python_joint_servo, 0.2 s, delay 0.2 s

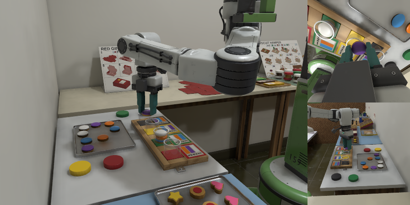R joints -64 78 87 122 -80 -99 -107, 676 17 99, 1 0 -100, 75 -66 1, 37. Torso joints 337. Base. Camera 811 800 372, -19 -94 -30, -98 20 -1
arm.servo_j([-1.111, 1.353, 1.526, 2.137, -1.404, -1.720, -1.860])
arm.gripper.move(0.037)
torso.move(0.337)
base.move(0.000, 0.000, 0.000)

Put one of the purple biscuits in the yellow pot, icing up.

arm.servo_j([-1.156, 1.320, 1.581, 2.180, -1.353, -1.704, -1.876])
arm.gripper.move(0.035)
